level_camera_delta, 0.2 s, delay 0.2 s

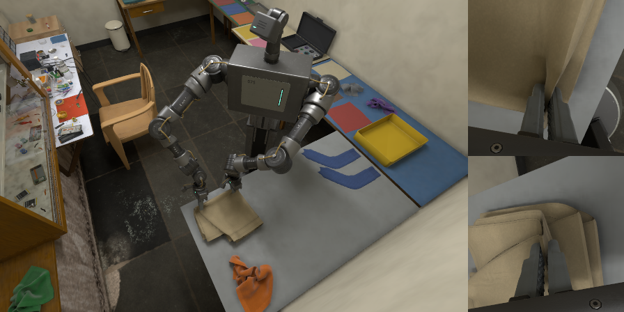R -178 1217 479, 1 84 -54, -47 48 74, 6. L 2 1215 584, -2 99 -13, -53 9 85, 6. Base. Camera 2038, 1 83 56, 100 -1 0

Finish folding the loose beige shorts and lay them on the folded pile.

R494505510497500499498 L495505509500500500498 B500500500
